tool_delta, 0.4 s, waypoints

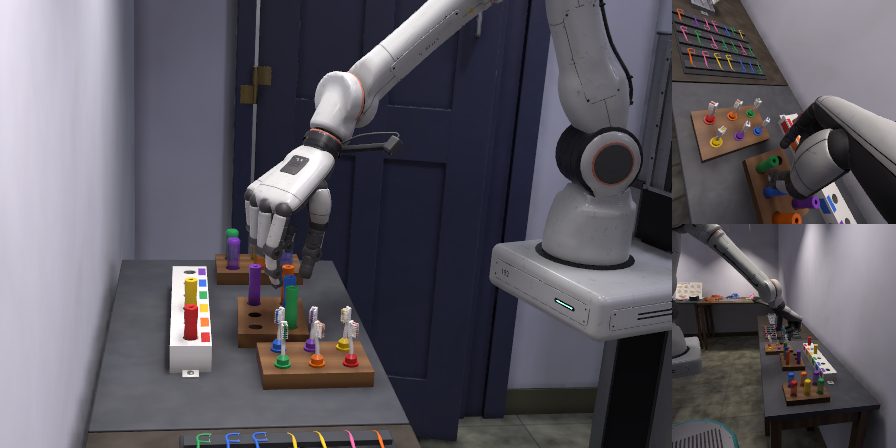R -42 470 1345, 0 100 0, -65 0 -76, 25, tips 21 34 177, 22 99 178, 8 62 105, -14 57 94, -30 56 84. Base. Camera 588, 2 28 96, 100 -6 0

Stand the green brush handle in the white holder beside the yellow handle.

R500501521500500500492t500505500i500492500m500500500r500500500l500501500 B500500500
